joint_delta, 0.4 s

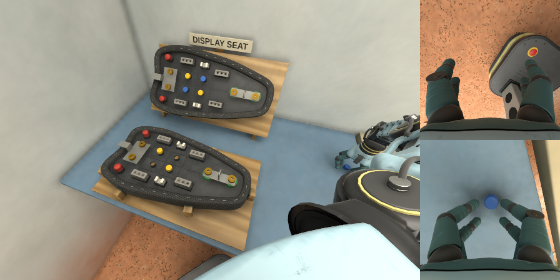R joints 65 86 -137 42 -24 49 -82, 170 -741 804, 0 1 -100, -98 -20 0, 34, tips 18 -25 131, 19 25 131, -19 25 131, -19 -25 131. L joints -21 28 -41 52 -163 18 -30, 63 318 485, 0 0 -100, 48 -88 0, 112, tips 19 66 131, 19 -66 131, -19 -66 131, -19 66 131. Torso joints 755. Base. Head -29 50. Camera 118 -39 1451, 56 -31 -77, -48 -88 0

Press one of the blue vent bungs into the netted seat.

R424496576494498497501483t500510500i500492499m500490500r500510500 L497502502505498503502500 T499 B500500500
